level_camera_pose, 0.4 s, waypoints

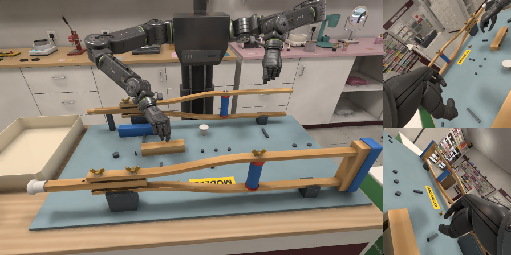R -99 440 594, 12 95 -27, 65 -28 -71, 7, tips 13 25 104, 13 53 105, 5 37 63, -8 34 56, -18 33 50. L 270 305 759, -1 100 0, 24 0 97, 18, tips 14 -18 91, 14 -61 91, 5 -36 62, -8 -34 55, -18 -33 50. Base. Camera 551, -1 55 83, 100 1 0
R475610398512595473565472429007t500500500i500500500m500500500r500500500l500500500 L567576440499600500524500597018t500500500i500500500m500500500r500500500l500500500 B500500500

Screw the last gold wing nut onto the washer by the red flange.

R479615388510596473521471407007m499500500r500499499l501500500 L580573449499600500569500573018t500501500i500499500
